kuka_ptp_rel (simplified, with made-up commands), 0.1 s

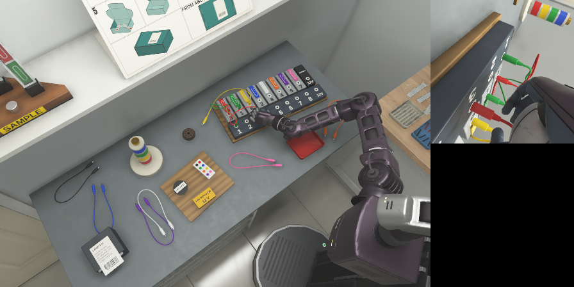R joints 43 74 -81 102 -30 -46 44, 516 -427 85, 55 -74 -38, 81 59 2, 11, tips 14 23 90, 14 57 92, 5 36 62, -8 34 55, -18 33 49. Torso joints 790. Base. Camera 369 282 1261, 19 -38 -91, -91 -42 -2

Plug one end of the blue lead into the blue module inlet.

PTP_REL {A1 0.43, A2 1.09, A3 0.22, A4 2.84, A5 1.58, A6 -1.33, A7 -1.72}
GRIP(11.3)
